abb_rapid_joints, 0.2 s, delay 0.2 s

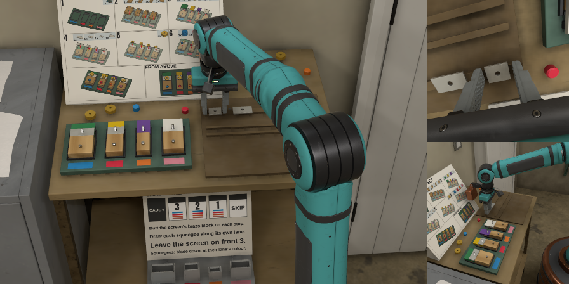R joints 1 4 103 0 73 17, 684 -14 31, 0 0 -100, 31 95 0, 40. Camera -591 485 1211, 68 -26 -69, -37 -93 -1
MoveAbsJ [1.3,3.5,103.1,0.0,73.1,16.9], vmax, fine, tool0;
g_MoveTo 39.9;

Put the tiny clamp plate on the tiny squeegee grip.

MoveAbsJ [1.3,3.6,103.4,0.0,72.9,16.9], vmax, fine, tool0;
g_MoveTo 0.0;
